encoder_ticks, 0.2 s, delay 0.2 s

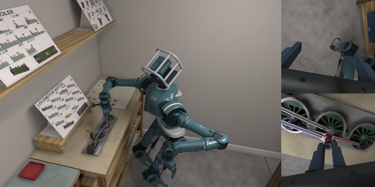R joints 85 32 -78 104 -92 100 -105, 435 -105 108, -1 0 -100, -7 -100 0, 16. L joints 90 122 -102 141 -99 83 -135, 189 420 33, 0 0 -100, 42 -91 0, 110. Torso joints 362. Base. Camera 638 1092 1107, -32 -78 -54, -93 36 2
3013,2417,1156,3233,1004,3181,856,16,3070,3434,891,3654,920,2987,510,110,362,0,0,2048

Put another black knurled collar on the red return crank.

3011,2416,1151,3237,995,3179,860,7,3070,3434,891,3654,920,2987,510,110,362,0,0,2048
